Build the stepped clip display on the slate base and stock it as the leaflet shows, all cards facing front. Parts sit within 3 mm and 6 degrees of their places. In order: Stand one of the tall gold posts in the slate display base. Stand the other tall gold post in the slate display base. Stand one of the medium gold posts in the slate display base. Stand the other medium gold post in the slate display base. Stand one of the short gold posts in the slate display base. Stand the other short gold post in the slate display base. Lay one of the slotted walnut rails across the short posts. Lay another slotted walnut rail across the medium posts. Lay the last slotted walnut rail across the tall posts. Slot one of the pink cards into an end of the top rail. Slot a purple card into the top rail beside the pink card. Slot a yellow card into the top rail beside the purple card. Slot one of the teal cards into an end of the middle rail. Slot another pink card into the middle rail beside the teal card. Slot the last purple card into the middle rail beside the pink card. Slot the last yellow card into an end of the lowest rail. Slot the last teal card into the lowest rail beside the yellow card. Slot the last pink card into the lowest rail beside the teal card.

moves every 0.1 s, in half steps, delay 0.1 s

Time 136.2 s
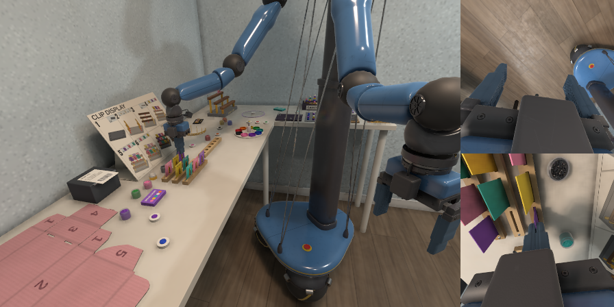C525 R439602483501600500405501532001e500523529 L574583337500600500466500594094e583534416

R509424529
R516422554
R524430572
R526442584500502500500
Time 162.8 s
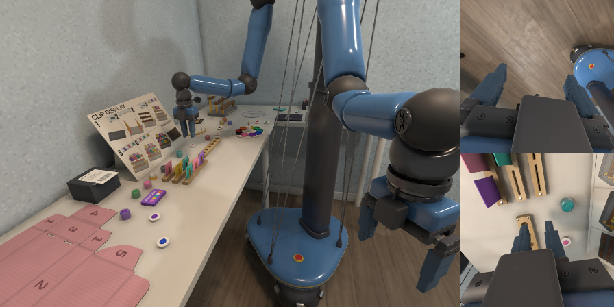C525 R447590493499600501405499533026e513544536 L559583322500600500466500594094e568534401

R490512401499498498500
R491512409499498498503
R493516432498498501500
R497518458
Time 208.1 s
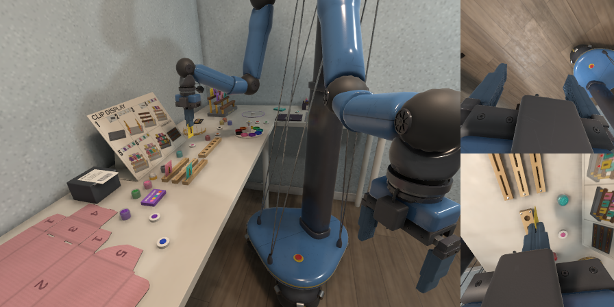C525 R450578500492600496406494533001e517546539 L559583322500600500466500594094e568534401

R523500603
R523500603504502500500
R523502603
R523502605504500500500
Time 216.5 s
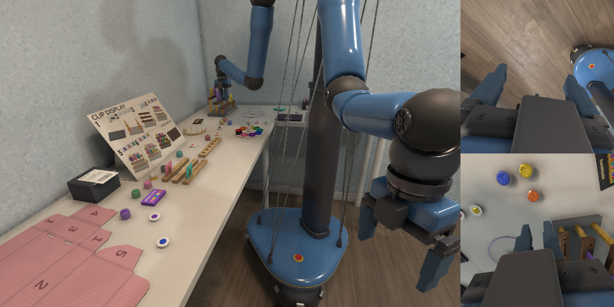C525 R482584628500600501407500538021e525546567 L559583322500600500466500594094e568534401

R480506394
R482506393498500501503
R482508393
R480508394498498501500
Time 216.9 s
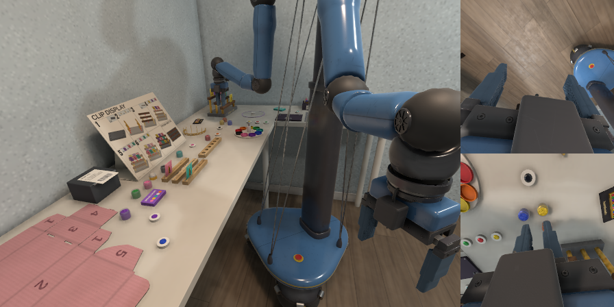C525 R478585604500600501407500537021e533548553 L559583322500600500466500594094e568534401

R480506394
R480506394
R481508396498498501500
R480508394
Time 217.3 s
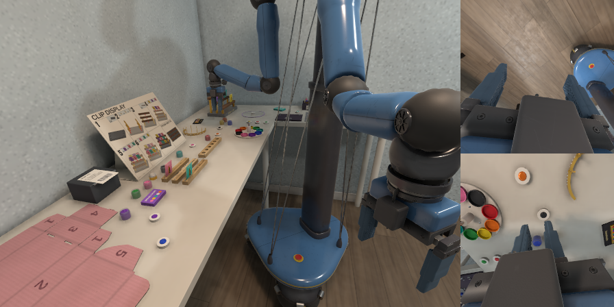C525 R474587581500600501407500536024e543548547 L559583322500600500466500594094e568534401

R479506395
R479506395
R480508392498498501500
R480508392
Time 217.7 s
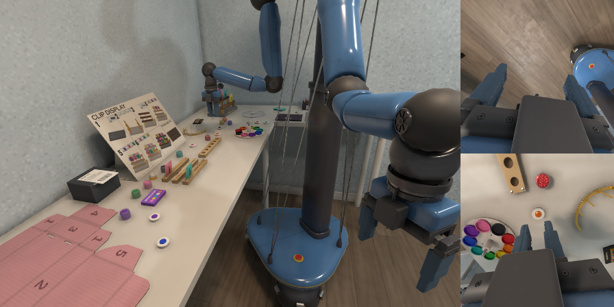C525 R470588558500600501406500535024e547548549 L559583322500600500466500594094e568534401

R480506392
R480506394
R478508393
R478508393497498499500
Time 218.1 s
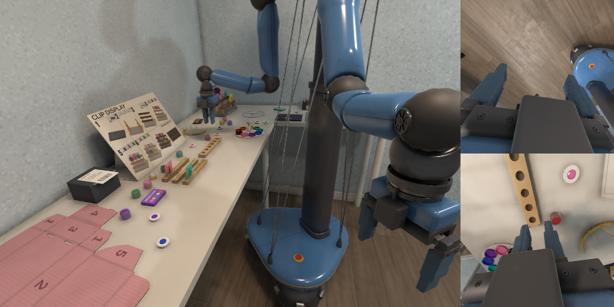C525 R466589534500600501406499535024e543548552 L559583322500600500466500594094e568534401

R480506392
R480506392498498501503
R480506392
R480506392
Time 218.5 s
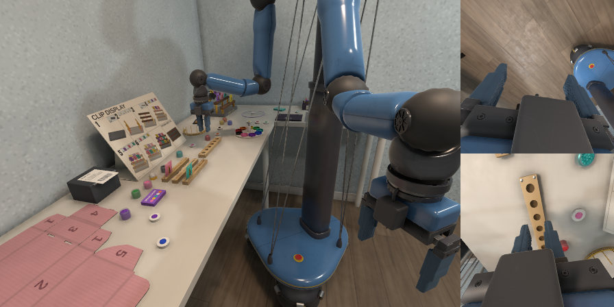C525 R462591511500600501406500533024e532548549 L559583322500600500466500594094e568534401

R480506392
R479506390
R479504390500498500500
R480504392
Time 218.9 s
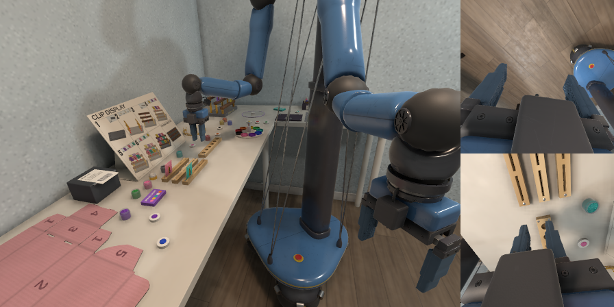C525 R458592487500600501406500533027e520546539 L559583322500600500466500594094e568534401

R480504394497498499500
R479504395
R479504397
R481506402498498501500
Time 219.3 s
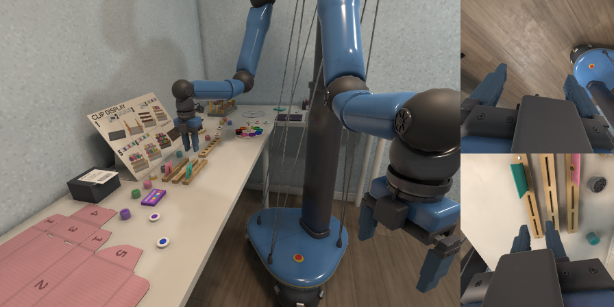C525 R454594463500600501405500532027e510540523 L559583322500600500466500594094e568534401

R486510426
R492514452
R496510478
hold
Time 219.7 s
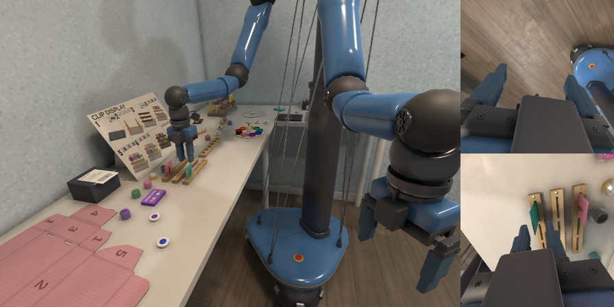C525 R451596449500600500405500531027e503532511 L559583322500600500466500594094e568534401

hold
hold
hold
R500516500
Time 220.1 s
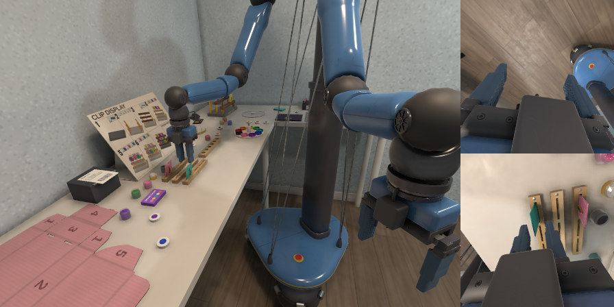C525 R451596449500600500405500531027e502532510 L559583322500600500466500594094e568534401

R498528501
R498528501
R500522500
R500512500
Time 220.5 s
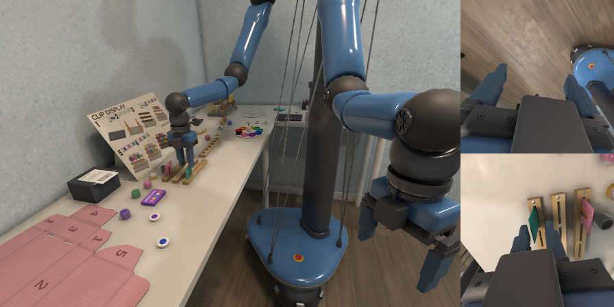C525 R451602449500600500405500531027e502531510 L559583322500600500466500594094e568534401

R500504500
hold
R503500501500500500473
hold
R500500500
